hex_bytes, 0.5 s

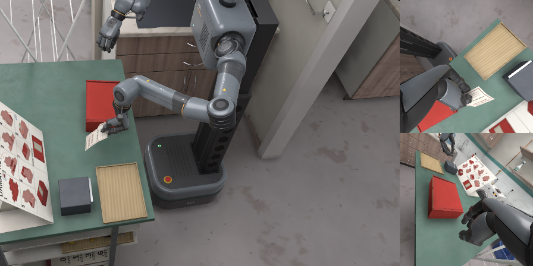R -129 1404 1452, -5 100 -8, -49 -10 -86, 16, tips 17 30 124, 25 63 125, 6 63 125, -14 63 121. L -87 1380 975, -70 70 -14, -69 -71 -14, 0, tips 16 -38 123, 24 -49 124, 6 -53 123, -13 -47 121. Base. Camera 1580, 16 79 59, 98 -20 0

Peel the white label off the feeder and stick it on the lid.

800800800800800800D518008008008008008008008008008008008002907327A56DF7C5844FFF800800800800800800800800800800800800800800800
